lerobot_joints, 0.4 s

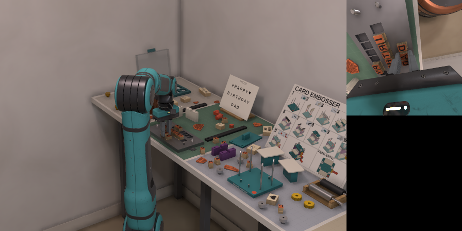R joints -24 -12 125 0 67 -45, 470 179 836, 0 0 -100, -93 36 0, 19. Camera -1311 -1061 1904, 75 51 -41, 56 -83 0
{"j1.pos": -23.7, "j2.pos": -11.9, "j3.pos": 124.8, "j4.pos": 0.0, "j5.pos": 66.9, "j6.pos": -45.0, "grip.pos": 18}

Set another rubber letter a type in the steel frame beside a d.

{"j1.pos": -23.9, "j2.pos": -12.3, "j3.pos": 123.0, "j4.pos": -0.2, "j5.pos": 69.2, "j6.pos": -44.7, "grip.pos": 0}
